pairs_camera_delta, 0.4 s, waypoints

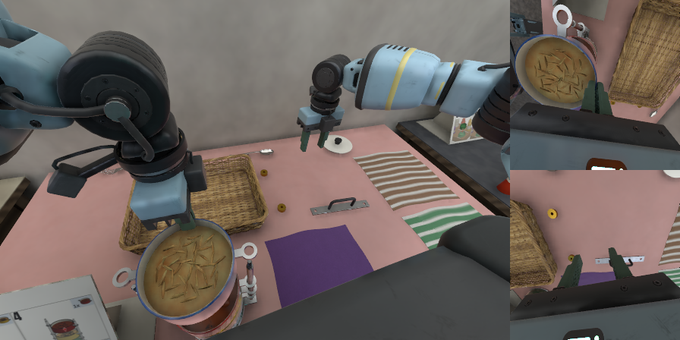R 175 -76 610, -1 70 71, 95 -21 23, 49. L -106 78 315, 1 71 71, -22 -69 69, 3. Base. Head -18 46. Camera 1368, 0 -70 -72

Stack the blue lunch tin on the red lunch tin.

R: position x=+0 y=+0 z=+0 | L: position x=+2 y=+13 z=+9 rotation rx=-0.5 ry=+0.1 rz=+0.0 grip=-3 | base forward=+0 left=+0 turn_left=+0.0
